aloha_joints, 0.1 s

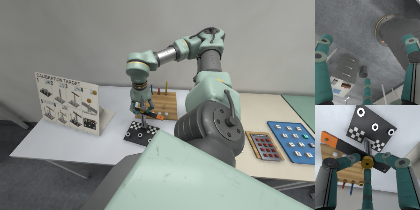R joints 114 78 -120 137 -122 97 -165, 324 -352 190, 4 1 -100, 97 23 4, 35, tips 0 -25 146, 22 13 146, -22 13 147. L joints 124 56 -87 117 -110 138 -76, 360 274 430, 0 0 -100, 0 -100 0, 142, tips 0 82 147, 71 -41 147, -71 -41 147. Torso joints 413. Base. Head -59 48. Camera 65 -68 646, 34 -57 -75, -86 -52 0
[2.166, 0.977, -1.525, 2.040, -1.923, 2.404, -1.323, 1.00, 0.000, 0.082, 0.147, 0.071, -0.041, 0.147, -0.071, -0.041, 0.147, 1.994, 1.363, -2.092, 2.386, -2.133, 1.691, -2.879, 0.25, 0.000, -0.025, 0.146, 0.022, 0.013, 0.146, -0.022, 0.013, 0.147, 0.413, 0.000, 0.000, 0.000, -1.026, 0.841]

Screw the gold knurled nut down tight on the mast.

[2.166, 0.977, -1.525, 2.040, -1.923, 2.404, -1.323, 1.00, 0.000, 0.082, 0.147, 0.071, -0.041, 0.147, -0.071, -0.041, 0.147, 1.997, 1.364, -2.091, 2.386, -2.131, 1.691, -2.894, 0.25, 0.000, -0.026, 0.146, 0.022, 0.013, 0.146, -0.022, 0.013, 0.147, 0.413, 0.000, 0.000, 0.000, -1.026, 0.841]
